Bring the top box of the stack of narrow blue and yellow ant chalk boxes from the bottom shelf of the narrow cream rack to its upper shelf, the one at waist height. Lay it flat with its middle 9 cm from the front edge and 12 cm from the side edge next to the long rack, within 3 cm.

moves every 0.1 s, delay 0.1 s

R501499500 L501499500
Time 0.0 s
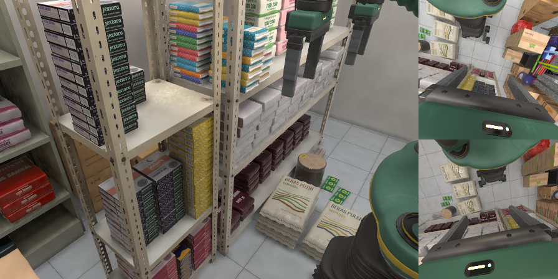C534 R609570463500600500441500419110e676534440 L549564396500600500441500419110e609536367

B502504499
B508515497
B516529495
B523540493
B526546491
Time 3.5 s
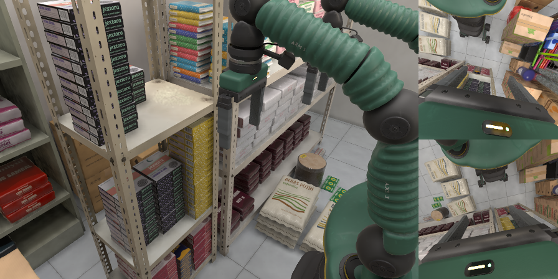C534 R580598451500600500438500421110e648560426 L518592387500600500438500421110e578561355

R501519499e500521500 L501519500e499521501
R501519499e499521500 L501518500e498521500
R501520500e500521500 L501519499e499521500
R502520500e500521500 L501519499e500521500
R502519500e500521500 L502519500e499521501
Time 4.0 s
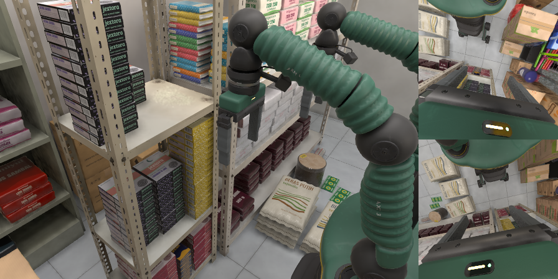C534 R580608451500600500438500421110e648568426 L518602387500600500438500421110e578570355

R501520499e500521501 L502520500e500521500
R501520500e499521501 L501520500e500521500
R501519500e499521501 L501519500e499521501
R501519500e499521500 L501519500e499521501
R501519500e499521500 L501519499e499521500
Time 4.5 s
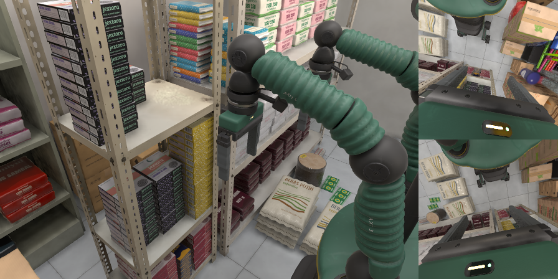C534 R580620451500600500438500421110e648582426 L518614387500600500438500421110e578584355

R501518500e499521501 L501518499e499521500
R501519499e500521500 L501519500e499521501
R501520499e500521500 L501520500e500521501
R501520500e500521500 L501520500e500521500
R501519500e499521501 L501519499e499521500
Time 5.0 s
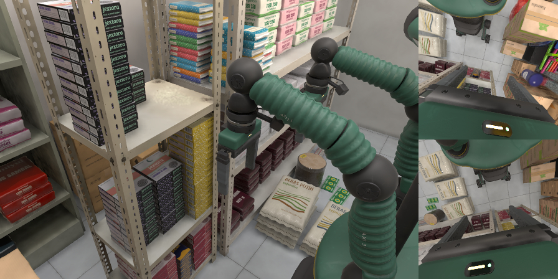C534 R580631451500600500438500421110e648593426 L518625387500600500438500421110e578595355

R501520500e500521500 L501519499e499521500
R501520499e500521500 L501520500e500521500
R501519500e500521500 L501519500e499521501
R501519500e499521501 L501518500e499521501
R501519500e499521501 L501519500e499521500
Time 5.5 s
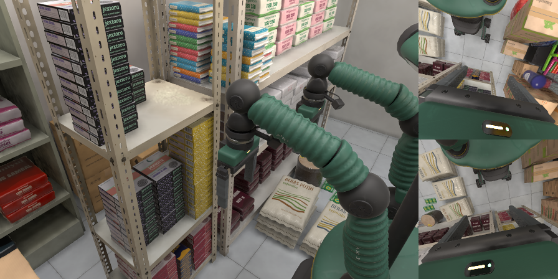C534 R580642451500600500438500421110e647604426 L518636387500600500438500421110e578606355

R501519499e500521500 L501519500e499521500
R501517500e499521501 L501517500e498521501
R501514500e497521502 L501513500e496522503
R501510500e498516501 L501510500e497517502
R501505499e499509501 L501506500e499509501
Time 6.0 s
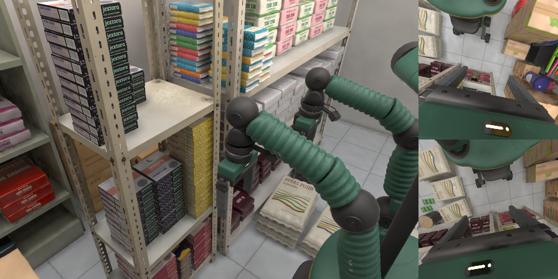C534 R580651451500600500438500421110e647615426 L518645387500600500438500421110e577617355

hold
R501500500
hold
hold
hold
L500504501501500501500
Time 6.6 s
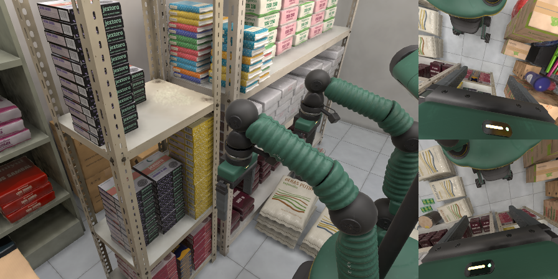C534 R580652451500600500438500421110e647615426 L518645387500600500438500421110e577617355

L499511504502500503500
L497521508504500505500
L496530512506500507500
L494539515507500509500
L492546518508500511500
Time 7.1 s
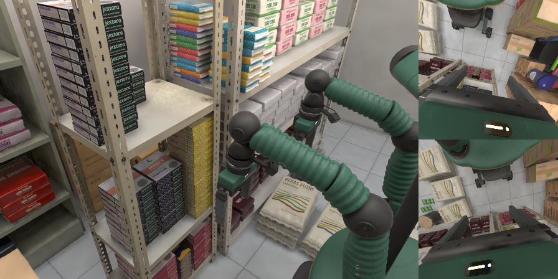C534 R580652451500600500438500421110e647615426 L516654390494600505438500421110e584616351

L492549519509500512500
L492549519509500512500
L492548519509500512500
L492548519510500512500
L492548519510500512500
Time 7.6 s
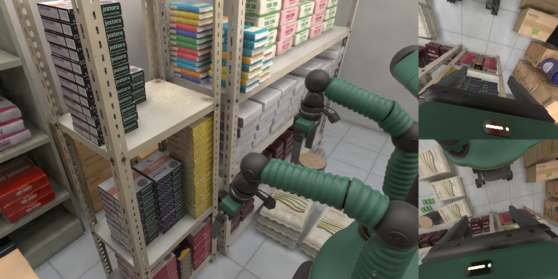C534 R580652451500600500438500421110e647615426 L511683401473594521438500421110e596615344

L492548519510500512500
L492549520509500511500
L492548519509500511477
L492544518509500511500
L493541516508500511500
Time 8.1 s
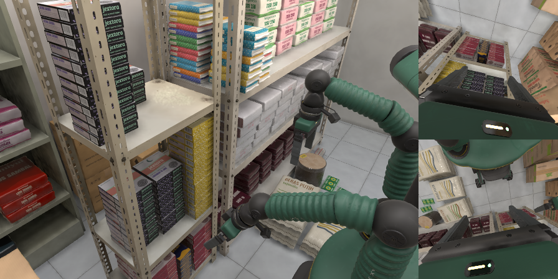C534 R580652451500600500438500421110e647615426 L507707410457584534439500421103e593615346

L493542517508500511500
L493545518509501511500e455510528
L493543518510500512500e447517531
L493536515511500514500
L494531514512500515500
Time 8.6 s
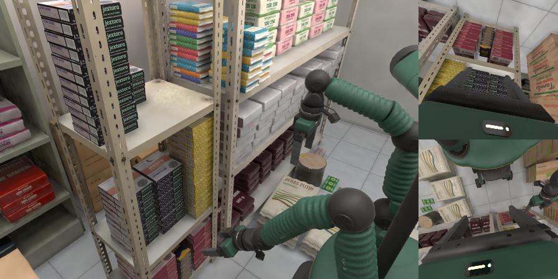C534 R580652451500600500438500421110e647615426 L503731419442568545438500421087e574619359

L494528514512500515500
L493528513512500515500
L493527512512500515500
L493531513511501513500
L493537515508501510500
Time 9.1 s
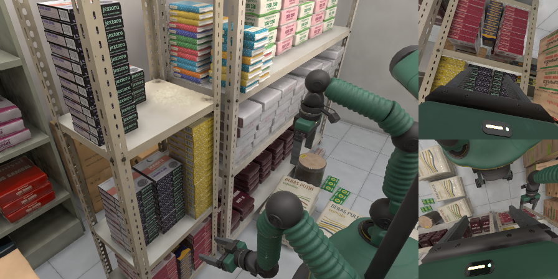C534 R580652451500600500438500421110e647615426 L499747426428540556439500421087e546642378

L491543516505500507500
L489546517503500505500
L487548518502500503500
L486548519502500503500
L485547519502500503500
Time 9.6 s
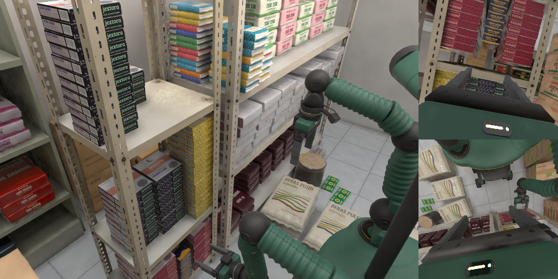C534 R580652451500600500438500421110e647615426 L493770435424525560438500422087e534675391

L483547518502500503500
L482543517502500502500
L484536516502500502500
L487526512
L491516508500500500500
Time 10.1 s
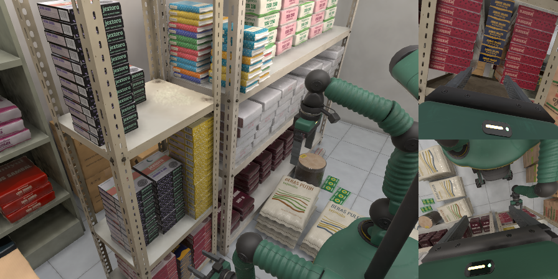C534 R580652451500600500438500421110e647615426 L485793444423518561438500421087e534703394

L494508505500500500500
hold
L499500501
L499498501
hold
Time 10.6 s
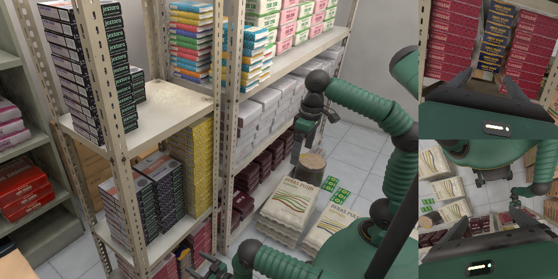C534 R580652451500600500438500421110e647615426 L482798447423517561438500421087e535709394

hold
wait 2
L500498500
L500497499
L500497499
hold
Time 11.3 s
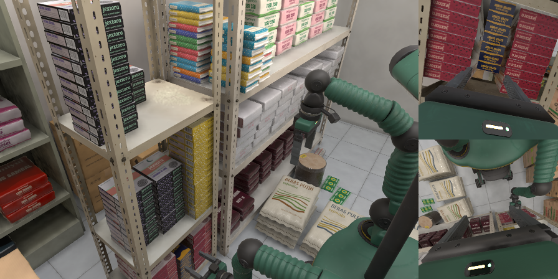C534 R580652451500600500438500421110e647615426 L482798447423518561438500421087e535708394

hold
L496501504
L491504508
L486507512
L483508515
L483506515
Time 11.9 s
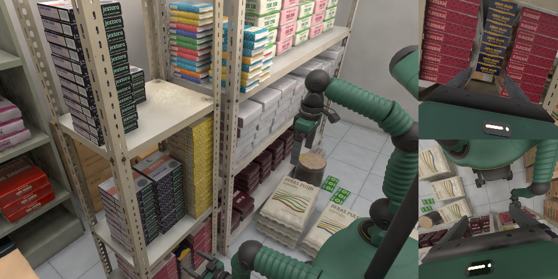C534 R580652451500600500438500421110e647615426 L477800451423517561438500421087e536713393

L484502513
L484500512
L485500512
L488500510
L490499508
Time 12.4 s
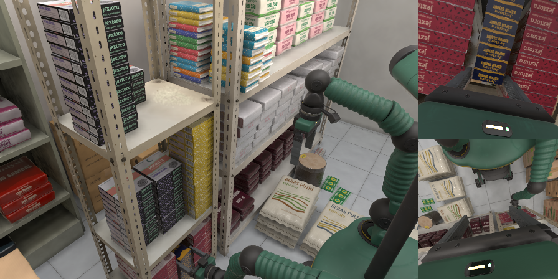C534 R580652451500600500438500421110e647615426 L469802457423517561438500421087e538717393

L495499505
L498498502
L500498500
L500498500500500500497
hold
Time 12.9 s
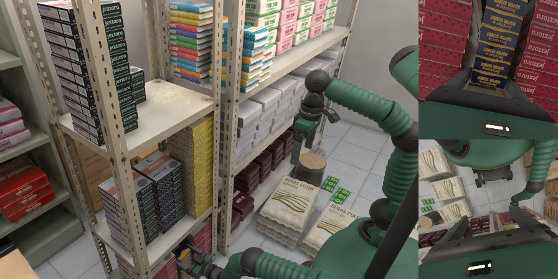C534 R580652451500600500438500421110e647615426 L466802459423518561438500421087e538719393

L500498500500500500497
hold
L501498500500500500497
hold
L500498500500500500497
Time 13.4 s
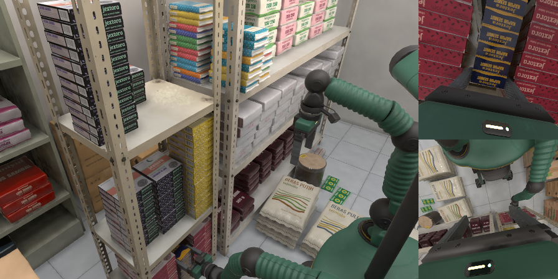C534 R580652451500600500438500421110e647615426 L466802459423518561438500421079e538719393

hold
L500498500500500501497
hold
hold
L500498499501500500497
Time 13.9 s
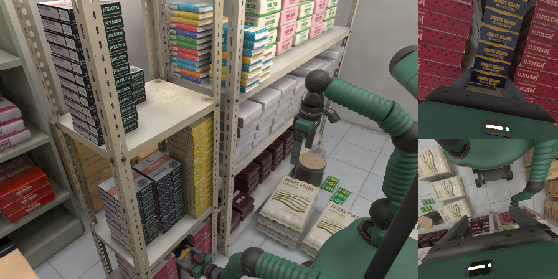C534 R580652451500600500438500421110e647615426 L466802459423517561438500421076e538719393

hold
L500498500500500500500
hold
hold
L502492499
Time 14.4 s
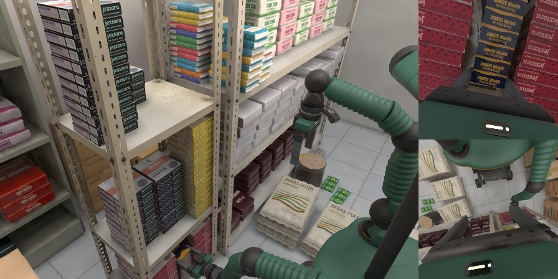C534 R580652451500600500438500421110e647615426 L466802459423518561438500421076e538719393

L506487496
L514485490
L522487483
L532489475
L539490469
